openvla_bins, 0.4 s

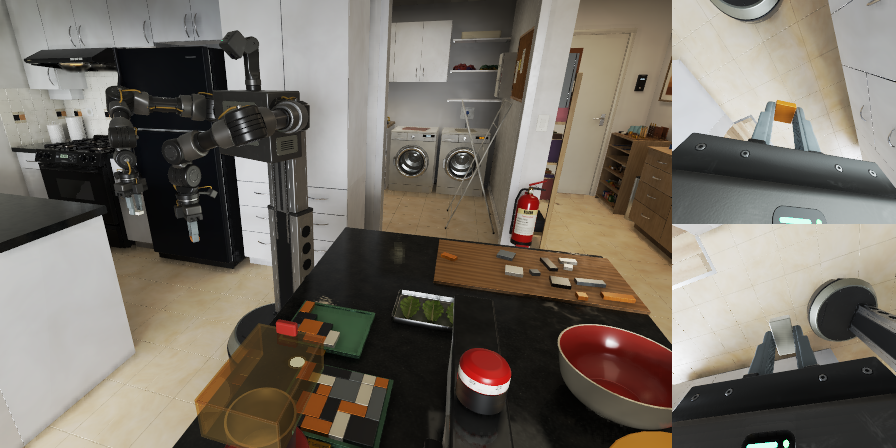R -796 -54 1480, 1 93 36, 36 -34 87, 25. L -471 42 1233, 0 93 36, 55 30 -78, 25. Base. Camera 1496, 0 -93 -36

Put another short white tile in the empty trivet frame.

128 128 128 128 128 128 48 128 128 128 128 128 128 48 220 138 176
